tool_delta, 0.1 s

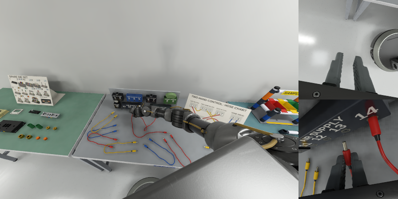R -147 750 561, -39 75 53, 86 50 -7, 11. L -644 470 -34, 3 97 25, 99 0 -13, 20. Base. Head -21 46. Camera 811, 0 72 70, 100 0 0

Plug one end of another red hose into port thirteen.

R479496485499499497489 L500500500
